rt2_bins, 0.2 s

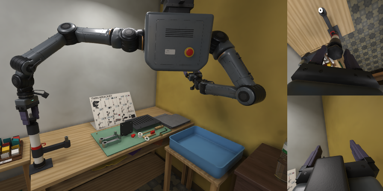R 376 -237 1286, 92 8 39, 6 -100 6, 94. L -109 752 1057, 1 -1 -100, -100 2 -1, 59. Base. Camera -833 189 1394, 96 -3 -26, -3 -100 2

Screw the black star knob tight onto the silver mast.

0 128 128 128 128 128 128 0 128 128 128 128 128 169 94 128 128 128
